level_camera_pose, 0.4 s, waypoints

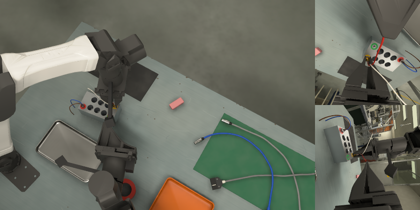R -140 839 254, 12 11 99, 1 -99 11, 0. L -127 898 336, 0 100 1, -99 0 11, 9. Camera 962, 0 94 35, 100 0 0
R465710314512511599501401511000 L468724334500600501401500511009

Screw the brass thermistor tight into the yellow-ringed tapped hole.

R465710314512511599502401510000 L468724334501600501439500579007
